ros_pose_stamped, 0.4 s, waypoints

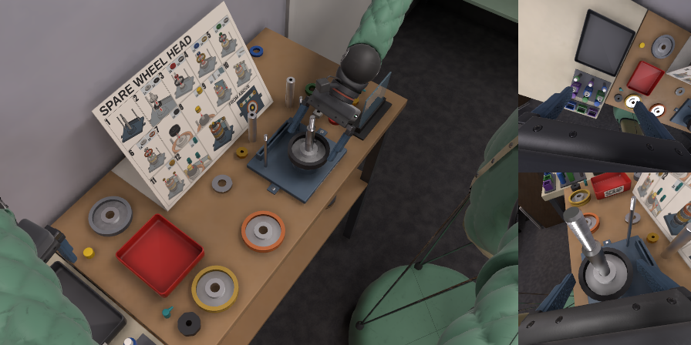R 523 -4 948, 19 70 -69, 97 -26 0, 110. L 709 594 1185, 0 0 -100, 0 -100 0, 110. Camera 298 659 1903, 26 -47 -84, -88 -47 -1
right_pose: {position: {x: 0.5226, y: -0.0043, z: 0.9479}, orientation: {x: -0.729, y: -0.561, z: -0.311, w: 0.239}}
right_gripper: {position: 0.1100}
left_pose: {position: {x: 0.7087, y: 0.5942, z: 1.1853}, orientation: {x: 1.000, y: 0.000, z: -0.001, w: 0.001}}
left_gripper: {position: 0.1100}

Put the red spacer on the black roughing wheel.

right_pose: {position: {x: 0.5118, y: -0.0551, z: 0.9892}, orientation: {x: -0.716, y: -0.584, z: -0.297, w: 0.241}}
right_gripper: {position: 0.1020}
left_pose: {position: {x: 0.7076, y: 0.5943, z: 1.1859}, orientation: {x: 1.000, y: 0.000, z: -0.001, w: 0.000}}
